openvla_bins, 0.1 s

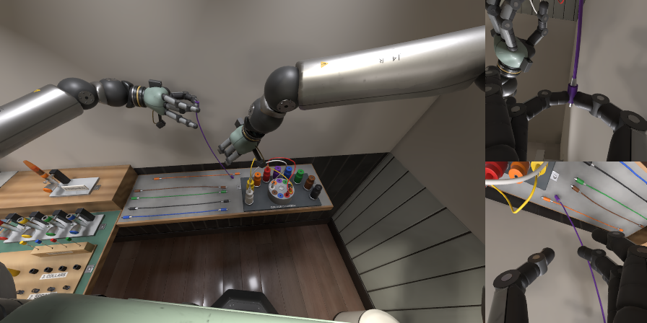R -21 -35 574, -31 29 91, -80 43 -41, 30, tips 0 -25 145, 23 41 147, 0 23 147, -23 41 147. L -143 -179 522, 98 8 20, -9 -69 72, 4, tips 0 18 130, 23 -87 141, 0 -3 133, -23 -77 145. Base. Camera 1513, 0 -69 -72

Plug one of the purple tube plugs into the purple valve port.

113 129 136 127 129 129 60 128 128 128 128 128 128 128 128 128 128 128 128 115 125 124 131 134 122 0 128 128 128 128 128 128 128 128 128 128 128 128 128 128 128
